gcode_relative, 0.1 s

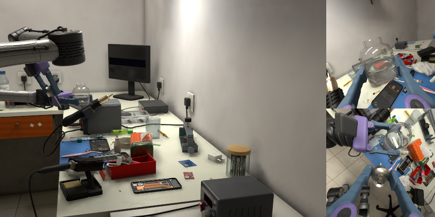R 483 -196 231, 37 -21 -91, -17 -97 16, 40. L 587 -247 186, 3 -100 5, -100 -3 0, 63. Camera -401 -1182 449, 85 49 -22, 50 -87 1

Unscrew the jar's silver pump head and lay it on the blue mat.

T1 G91 G1 X3.4 Y-2.5 Z-23.2 A-0.6 B-6.5 C-0.3 S30.6
T2 G91 G1 X0.0 Y0.0 Z0.0 A0.0 B0.0 C0.0 S53.9
